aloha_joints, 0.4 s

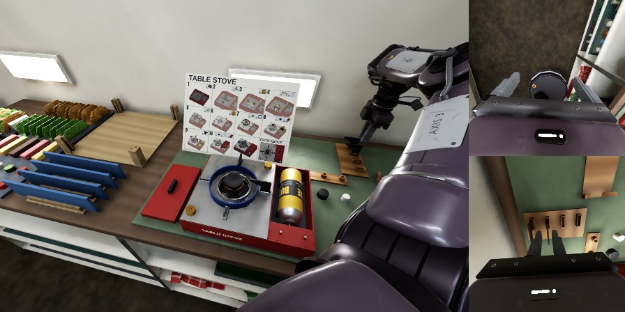R joints -26 117 -23 49 -65 51 20, 294 -766 110, 0 0 -100, -66 75 0, 20. L joints 8 130 -13 117 -68 34 -19, 355 446 163, 0 0 -100, 71 -71 -1, 110. Torso joints 622. Base. Head -36 43. Camera 121 -51 538, 59 -43 -68, -59 -81 0
[0.137, 2.274, -0.221, 2.037, -1.181, 0.591, -0.328, 1.00, -0.446, 2.034, -0.397, 0.850, -1.130, 0.882, 0.355, 0.18, 0.622, 0.000, 0.000, 0.000, -0.627, 0.751]

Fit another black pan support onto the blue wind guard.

[0.137, 2.274, -0.221, 2.037, -1.182, 0.591, -0.328, 1.00, -0.465, 2.024, -0.384, 0.843, -1.114, 0.876, 0.370, 0.18, 0.622, 0.000, 0.000, 0.000, -0.627, 0.751]
